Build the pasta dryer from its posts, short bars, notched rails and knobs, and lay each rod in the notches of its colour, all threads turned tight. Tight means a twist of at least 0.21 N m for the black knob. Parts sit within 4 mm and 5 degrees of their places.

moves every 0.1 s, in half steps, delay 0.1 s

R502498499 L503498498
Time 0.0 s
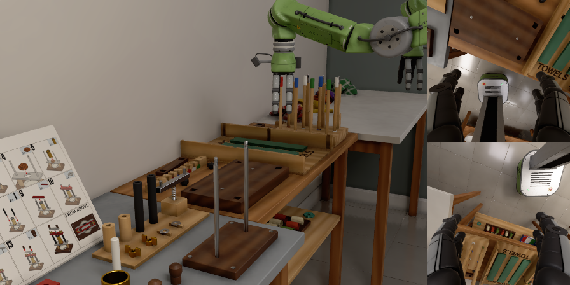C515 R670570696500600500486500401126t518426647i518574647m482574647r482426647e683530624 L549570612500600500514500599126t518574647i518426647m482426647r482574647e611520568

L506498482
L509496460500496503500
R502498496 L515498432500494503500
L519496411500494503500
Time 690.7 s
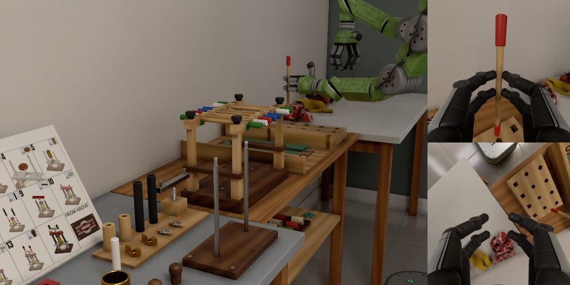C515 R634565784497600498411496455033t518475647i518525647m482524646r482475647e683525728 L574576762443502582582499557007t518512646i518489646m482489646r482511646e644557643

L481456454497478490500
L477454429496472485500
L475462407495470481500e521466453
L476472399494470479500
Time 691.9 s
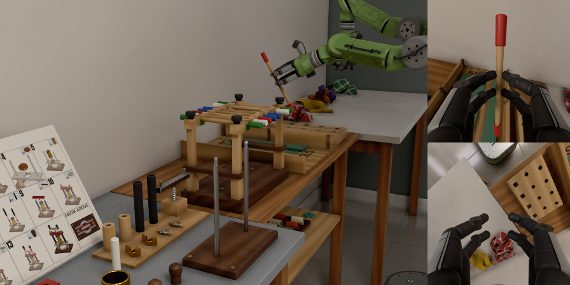C515 R634565784497600498411496455033t518475647i518525647m482524646r482475647e683525729 L555564710423547542538481590007t518512646i518489646m482489646r482511646e651536623

L425470422490492465500
L426470423488494466500
L432474421487496464500
L437476417487500464500
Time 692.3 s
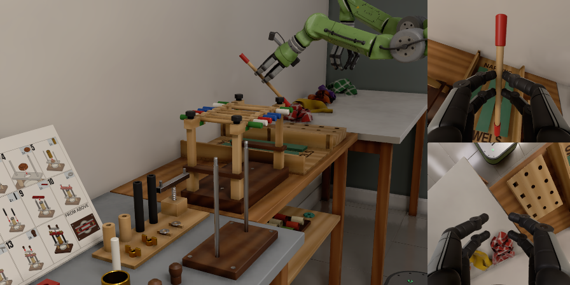C515 R634565784497600498411496455033t518475646i518525647m482524646r482475647e683525729 L539560694435568534527479594007t518512646i518489646m482489646r482511646e641530627

L445480411487504464500i500516493
L452486408484506464500
L460490407483506465500
L467494406482508468500
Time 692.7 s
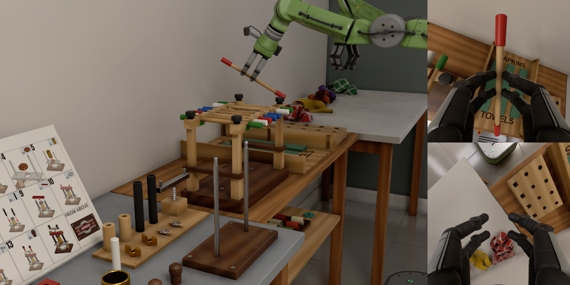C515 R634565784497600498411496455033t518475647i518525647m482524646r482475647e683525728 L528556676456585528524481595007t518512646i518489646m482489646r482511646e625519628

L473496404481510469500
L477500403479512471500
L481504405478514472500
L482506407478516472500
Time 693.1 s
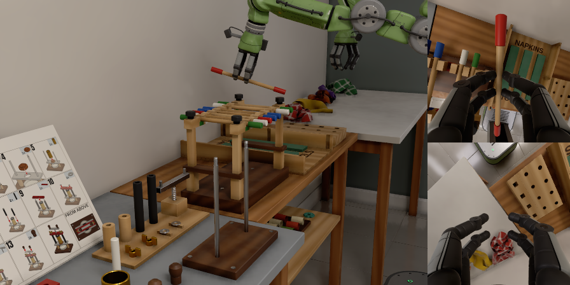C515 R634565784497600498411496455033t518475647i518525647m482524646r482475647e683525728 L521556656479596518527488595007t518512646i518489646m482489646r482511646e609508626

L484510406480518478500
L487516403482520484500
L492524412487520490500
L495530430491520495500
